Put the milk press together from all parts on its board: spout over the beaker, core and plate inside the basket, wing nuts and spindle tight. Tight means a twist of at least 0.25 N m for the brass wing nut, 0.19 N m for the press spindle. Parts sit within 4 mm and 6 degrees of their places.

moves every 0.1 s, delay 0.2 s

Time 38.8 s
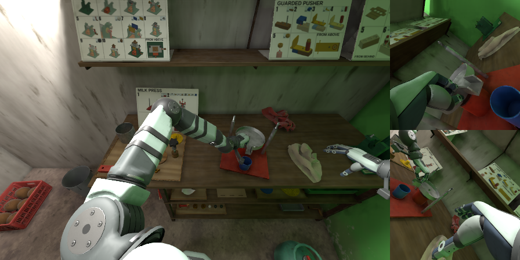C544 R637614330486591538468459586081t513490603i518589604m503590605r489590602e608577242 L565640373530590531429543444000t513466604i518455605m504458605r489456602e478561337 E537544

L500508497
L500506499
L499506499
L499506499
L499506499
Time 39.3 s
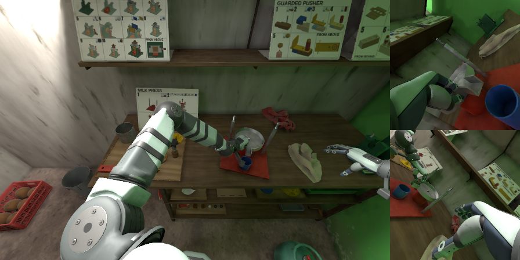C544 R637614330486591538468459586081t513490603i518589604m503590605r489590602e608577242 L565645373531590532432544441000t513466604i518455605m504458605r489456602e480565337 E537544

L499506499
L499505498
L499503499
L499501499
hold
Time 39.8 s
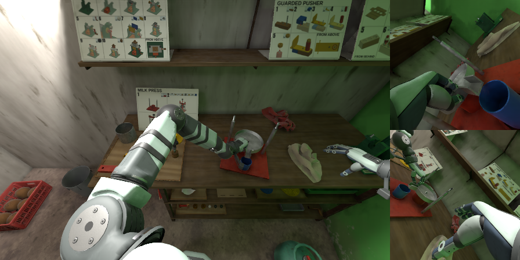C544 R637614330486591538468459586081t513490603i518589604m503590605r489590602e608577242 L565648373531590532432544442000t513466604i518455605m504458605r489456602e481567336 E537544

hold
L499499499500499500500t499472485i498521488m500508495r501505498
Lt499490496i499508497m500503498r500502499
Lt500501500i500499500m501500500r500499500
Lm501499500
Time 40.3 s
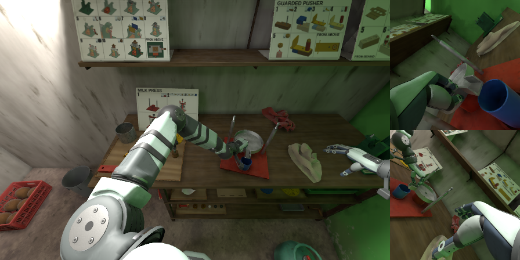C544 R637614330486591538468459585081t513490603i518589604m503590605r489590602e608577242 L565649373530590532433544441000t513467604i518455605m502458605r489456602e482567337 E537544

Li500499500m501499500r500499500
L498500499t500500499m500499500r500499500
Lt500502500i500498500m500497500r500497500
Lt499506500i500493500m500491500r500493500
Lt499510501i500490500m500489500r501491500
Lt499507501i500493500
Lt500503500i500497500
